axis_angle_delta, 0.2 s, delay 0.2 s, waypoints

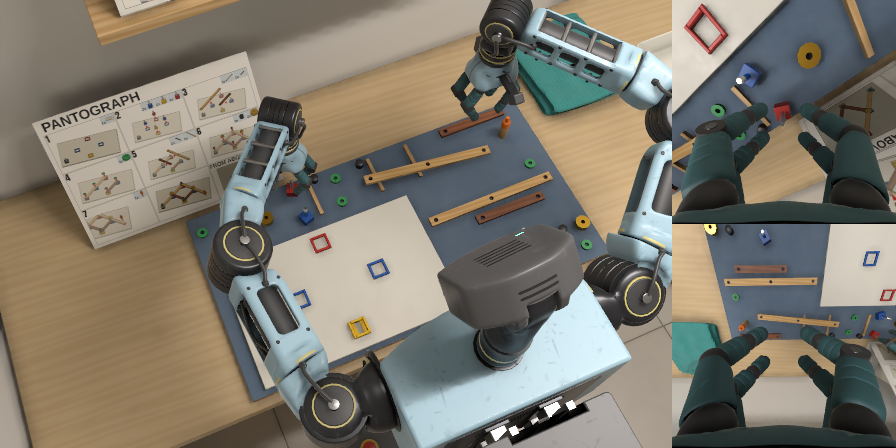R 490 -227 1123, 0 0 -100, 0 100 0, 32, tips 19 -24 131, 19 24 131, -19 24 131, -19 -24 131. L 599 121 906, 0 0 -100, 61 79 0, 32, tips 19 24 131, 19 -24 131, -19 -24 131, -19 25 131. Base. Camera -139 309 2242, 41 -16 -90, -39 -92 -1

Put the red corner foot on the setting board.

right position: 0.0 0.0 0.0; rotation: -0.44 -0.90 -0.05 0.1; gripper: 3.2; thumb: 0.0 0.0 -0.1; index: 0.0 0.0 -0.1; middle: 0.0 0.0 -0.1; ring: 0.0 0.0 -0.1
left position: -0.1 -0.5 0.1; rotation: 0.00 -0.01 -1.00 12.8; gripper: 3.2; thumb: 0.0 0.0 -0.1; index: 0.0 0.0 0.0; middle: 0.0 0.0 0.0; ring: 0.0 0.0 0.0
base: 0.0 0.0 0.0
